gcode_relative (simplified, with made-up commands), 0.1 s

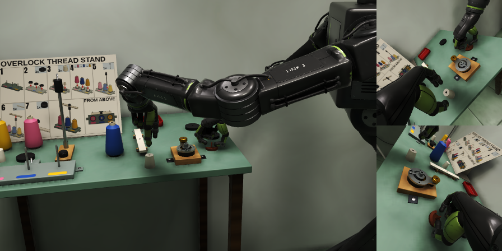R 440 -90 807, 9 -1 -100, 99 -11 9, 10, tips 17 29 106, 18 65 108, 7 44 74, -10 40 66, -22 39 60. L 591 92 901, -1 -1 -100, -9 100 -1, 41, tips 15 -19 124, 23 -75 125, 6 -75 126, -10 -40 66, -21 -39 59. Base. Camera 285 1137 1332, 17 -92 -34, -98 -18 -1

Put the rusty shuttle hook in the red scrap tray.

T1 G91 G1 X0.0 Y0.0 Z0.0 A0.0 B0.0 C0.0 S8.7
T1 M100 (thumb) 0.0 2.3 0.5
T1 M100 (index) 0.1 -2.1 0.5
T2 G91 G1 X0.0 Y0.0 Z0.0 A0.0 B0.0 C0.0 S41.2
